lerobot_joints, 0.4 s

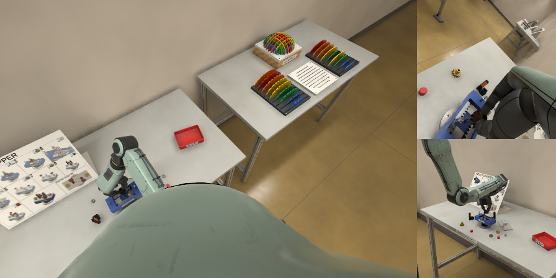R joints -29 14 85 38 -97 -93, 427 334 137, 8 6 -100, -59 81 0, 3, tips 20 39 148, 22 70 150, 8 52 82, -14 49 73. Torso joints 842. Base. Camera 98 -9 988, 53 -8 -85, -15 -99 0
{"j1.pos": -29.1, "j2.pos": 14.0, "j3.pos": 85.0, "j4.pos": 37.7, "j5.pos": -97.1, "j6.pos": -93.4, "grip.pos": 3, "thumb_x.pos": 19.8, "thumb_y.pos": 38.9, "thumb_z.pos": 148.3, "index_x.pos": 21.8, "index_y.pos": 69.6, "index_z.pos": 150.1, "middle_x.pos": 8.4, "middle_y.pos": 52.3, "middle_z.pos": 81.9, "ring_x.pos": -13.5, "ring_y.pos": 48.8, "ring_z.pos": 72.6, "t1.pos": 842.1, "forward.pos": 0.0, "left.pos": 0.0, "turn_left.pos": 0.0}

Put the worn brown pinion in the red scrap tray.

{"j1.pos": -18.9, "j2.pos": 14.9, "j3.pos": 86.4, "j4.pos": 37.7, "j5.pos": -97.7, "j6.pos": -89.8, "grip.pos": 0, "thumb_x.pos": 19.7, "thumb_y.pos": 47.8, "thumb_z.pos": 146.5, "index_x.pos": 22.8, "index_y.pos": 61.6, "index_z.pos": 147.1, "middle_x.pos": 8.4, "middle_y.pos": 53.4, "middle_z.pos": 76.3, "ring_x.pos": -13.6, "ring_y.pos": 50.4, "ring_z.pos": 68.6, "t1.pos": 842.1, "forward.pos": 0.1, "left.pos": 0.0, "turn_left.pos": 0.0}
